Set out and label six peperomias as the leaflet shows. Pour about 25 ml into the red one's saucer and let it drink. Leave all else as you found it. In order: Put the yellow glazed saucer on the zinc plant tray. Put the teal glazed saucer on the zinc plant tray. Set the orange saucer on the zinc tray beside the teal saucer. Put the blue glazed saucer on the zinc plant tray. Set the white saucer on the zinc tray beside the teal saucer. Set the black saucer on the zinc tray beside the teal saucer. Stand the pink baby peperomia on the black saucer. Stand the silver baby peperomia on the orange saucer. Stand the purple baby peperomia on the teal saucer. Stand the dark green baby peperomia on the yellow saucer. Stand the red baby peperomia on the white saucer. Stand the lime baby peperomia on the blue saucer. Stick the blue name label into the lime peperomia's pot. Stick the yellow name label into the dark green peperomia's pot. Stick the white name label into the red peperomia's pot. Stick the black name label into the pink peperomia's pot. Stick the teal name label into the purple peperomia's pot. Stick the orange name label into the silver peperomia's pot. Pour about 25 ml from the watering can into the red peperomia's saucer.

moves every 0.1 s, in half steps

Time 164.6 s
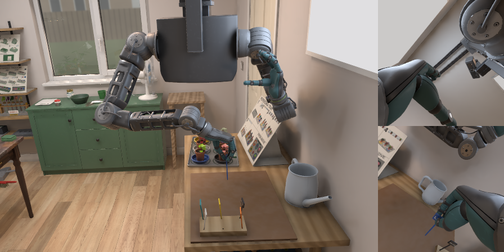C521 R529637526517599500598483502000t515539624i521556625m504554626r487550621e412599551 L554550522411458481456590508096t515512623i521394624m504394625r487393622e599590618

R506502619501502502500
R498504618499502502500
R493502619499504502500
R489504620
R485504619502504501500
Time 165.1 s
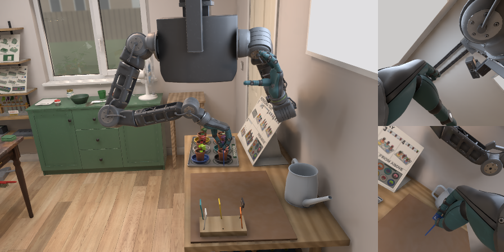C521 R529637557516599499599484499000t515539624i521556625m504554626r487550621e409605568 L554550522411458481456590508096t515512623i521394624m504394625r487393622e599590618

R477504616501504502500
R472504615
R466504613499502502500
R462504612499502502500
R458502613499504502500
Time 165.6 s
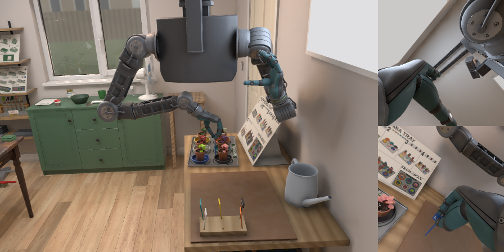C521 R522638586515599499599485496000t515539624i521556625m504554626r487550621e401602591 L554550522411458481456590508096t515512623i521394624m504394625r487393622e599590618

R454504610
R449504608501502502500
R445504605501502502500e447438564
R442504604499504502500e447430557
R443508600e452430548
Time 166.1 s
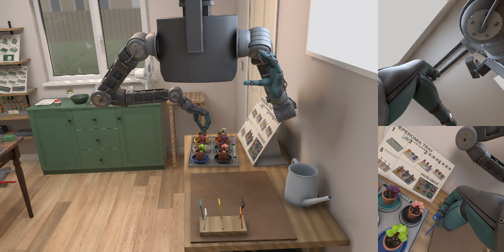C521 R509638613513599499599487493000t515539624i521556625m504554626r487550621e388588609 L554550522411458481456590508096t515512623i521394624m504394625r487393622e599590618

R453528580499502502500
R467548555
R482556526
R493548508
R501528498
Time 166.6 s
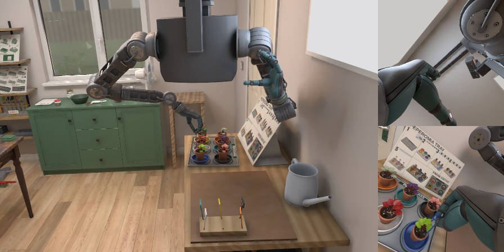C521 R501648626512599498599488492000t515539624i521556625m504554626r487550621e384581614 L554550522411458481456590508096t515512623i521394624m504394625r487393622e599590618

hold
hold
hold
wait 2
R500502500502496499500
R502504501504492499500
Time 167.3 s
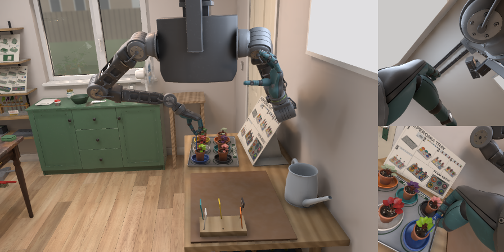C521 R501650626513599499599487493000t515539624i521556625m504554626r487550621e384582614 L554550522411458481456590508096t515512623i521394624m504394625r487393622e598590618

R502506499506488500500
R504504499509486498500
R504504499509486498500
R504506499509488498500
R502510501508490500500
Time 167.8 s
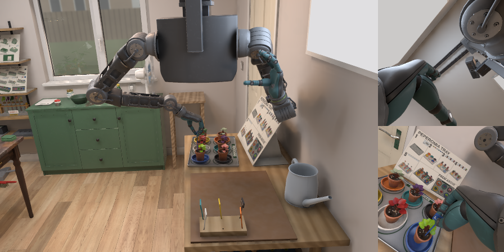C521 R502651626513599507599487503000t515539624i521556625m504554626r487550621e385586607 L554550522411458481456590508096t515512623i521394624m504394625r487393622e598590618

R501516498t500507498i499495498m500496498
R500520500502496499500
R500520500
R500522500500500500500
R500524500
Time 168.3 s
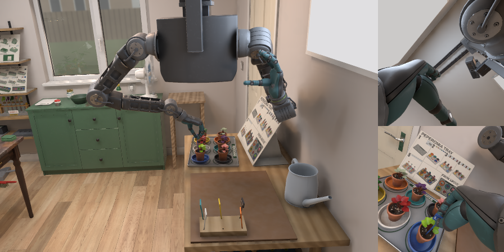C521 R502656626513599510599486506000t515539625i521555625m504553625r487550621e386588604 L554550522411458481456590508096t515512623i521394624m504394625r487393622e598590618

R500516500
hold
hold
hold
R502506501t501517494i500492497m501494497
R501512502t503530486i499484493m501490495
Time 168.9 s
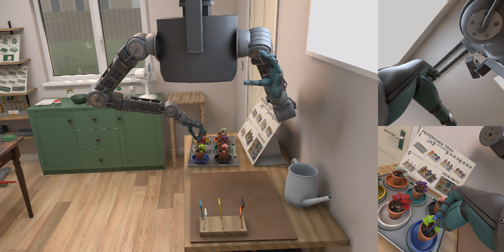C521 R502658626513599510599486506000t515539624i521555625m504553625r487550621e387589604 L554550522411458481456590508096t515512623i521394624m504394625r487393622e598590618

R499518502t505538479i499479490m501487493
R496518499i499478489
R495520496m502486492
R493522496
R493520496t505535480
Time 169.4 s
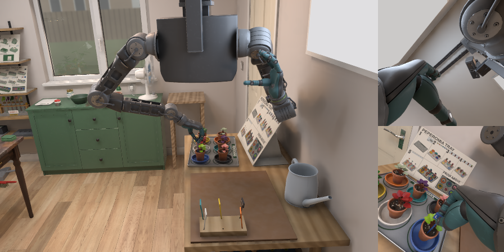C521 R502661626514598510599485506000t516542624i519556625m506553625r487550621e387589603 L554550522411458481456590508096t515512623i521394624m504394625r487393622e598590618

Rt503535480m499487493
R498510499t504536479m498488494
R500500500
R502494501
R502488501
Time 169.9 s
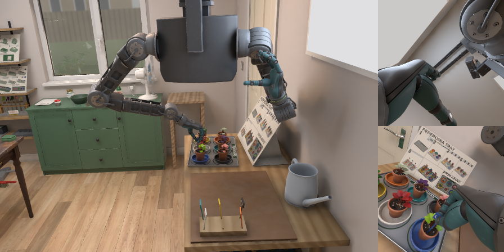C521 R502661626513599510599486506000t516542624i519556625m505554625r487550621e387589604 L554550522411458481456590508096t515512623i521394624m504394625r487393622e598590618

R502484501
R500484500
hold
hold
R500498500
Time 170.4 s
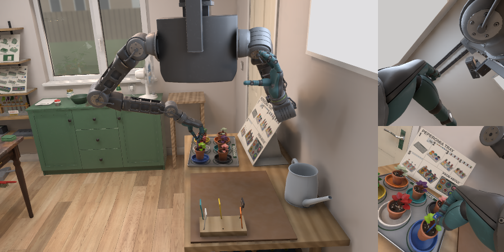C521 R502658626513599510599486506000t516543624i519556625m505554625r487550621e387589604 L554550522411458481456590508096t515512623i521394624m504394625r487393622e598590618

hold
hold
hold
hold
R502508499
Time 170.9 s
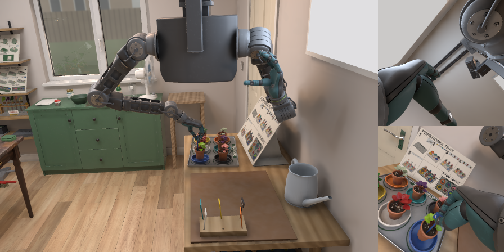C521 R502658626513599510599486506000t516543624i519556625m505554625r487550621e387588604 L554550522411458481456590508096t515512623i521394624m504394625r487393622e598590618

R502514499
R502518499
R498516501t503528486i501483493m500490495
Rt501510496i501494498m500497498
Rt500499500i499501500m500501500r500501500
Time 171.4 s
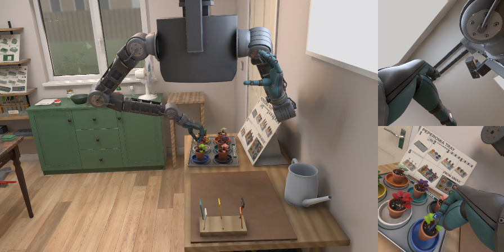C521 R502661626513599510599486506000t517542624i520557625m504554625r487550621e387589604 L554550522411458481456590508096t515512623i521394624m504394625r487393622e598590618

Rt499497500i499503500m501503500r500504500
Rt499495500i499505500m500505500r500506500
Rt499489500i500510500m500511500r500514500
Rt499489500i501507500m499509500
Rt499493501i502502500m500505500
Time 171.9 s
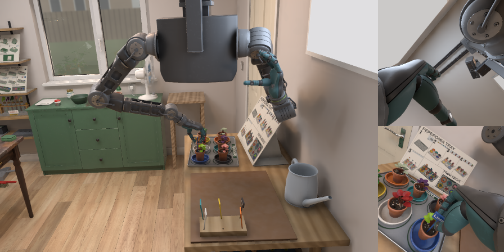C521 R502661626513599510599486506020t515530624i520566625m504565625r487563621e387589604 L554550522411458481456590508096t515512623i521394624m504394625r487393622e598590618

Rm500501500
hold
hold
hold
R501480498
R501462490t500498500i500502500m500502500r500502500
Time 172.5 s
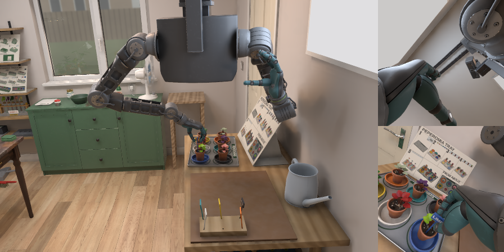C521 R503659626513599510599486506020t515529625i521564625m504565625r487565621e387589604 L554550522411458481456590508096t515512623i521394624m504394625r487393622e598590618

R505460456
R510476417e498510445
R515490388498502499500e504518426
R515496381498502501500e507518421
R515500381496502501500e509514421
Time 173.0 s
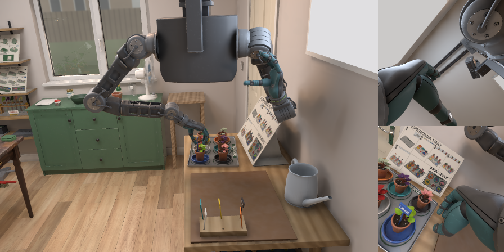C521 R505655603513599508599487505024t515527625i521566625m504567625r487567621e387591591 L554550522411458481456589508096t515512623i521394624m504394625r487393622e598590618

R515500379e512508420
R515500379498502499500e512504420
R515500379498502499500
R515500379
R514500379498502501500
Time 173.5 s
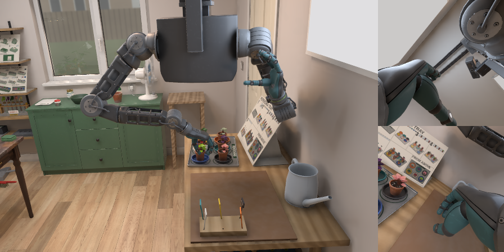C521 R509655572513599506599487504024t515527625i521566625m504567625r487567621e390592570 L554550522411458481456589508096t515512623i521394624m504394625r487393622e598590618

R514498379496502501500
R515500381
R515500381498502499500
R515500379498502499500
R515500381496502499500
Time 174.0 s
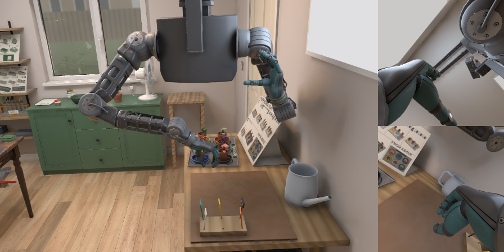C521 R512655541513599504599487503024t515527625i521566625m504567625r487567621e396588551 L554550522411458481456589508096t515512623i521394624m504394625r487393622e598590618

R515500381
R515500381498502499500
R514500379498502501500e536474438
R515500381498502501500e538476443
R515500381496502501500e542482450
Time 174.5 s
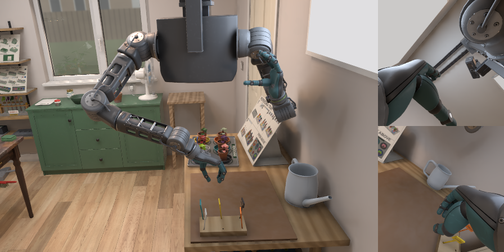C521 R516655511512599502599488502024t515527625i521566625m504567625r487567621e404582535 L554550522411458481456589508096t515512623i521394624m504394625r487393622e598590618

R514500385e543488461
R513500395498502499500e545494470
R510500417498502499500e538498478
R507500443
R502500471
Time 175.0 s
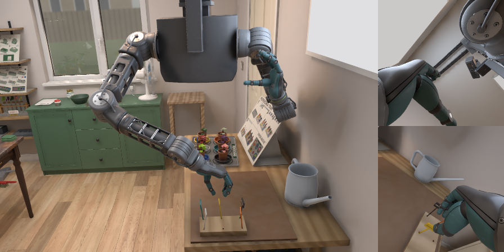C521 R519655489513599500599487501024t515527625i521566625m504567625r487567621e414581527 L554550522411458481456590508096t515512623i521394624m504394625r487393622e598590618

hold
hold
hold
R500514500499500496500
R499528502498500491500
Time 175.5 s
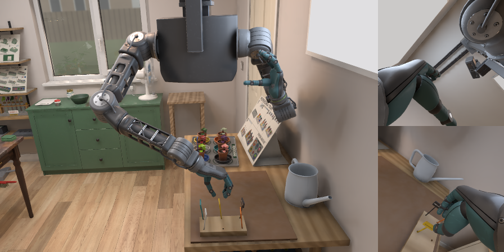C521 R519657489514599499599486501024t515527625i521566625m504567625r487567621e415581528 L554550522411458481456590508096t515512623i521394624m504394625r487393622e598590618

R501542504501502490500
R501546504500502492500
R503540503
R501532502
R501518502
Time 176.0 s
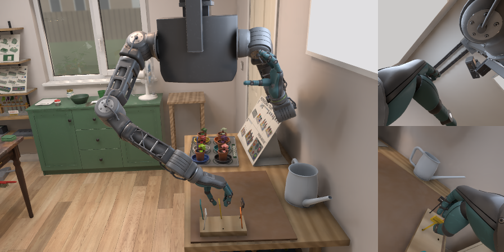C521 R519666490519598499598481500024t515527625i521566625m504567625r487567621e418588532 L554550522411458481456590508096t515512623i521394624m504394625r487393622e598590618

hold
hold
Rt500507500i500495500m500495500r501496500
hold
Rt500507500i500495500m500495500r500496500
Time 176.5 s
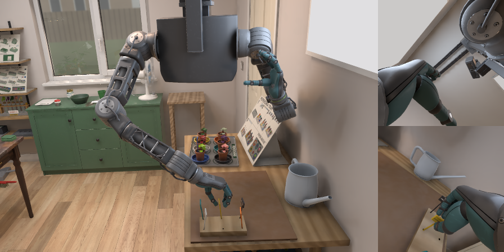C521 R519667490519598499598481500014t515533625i521562625m504563625r488563621e418588533 L554550522411458481456590508096t515512623i521394624m504394625r487393622e598590618

Rt500506500i500494500m500495500r500496500
Rt500506500i500495500m500495500r500496500
Rt500506500i500494500m500495500r500496500
Rt500506500i500494500m499494500r500496500
Ri500494500m499495500r500496500
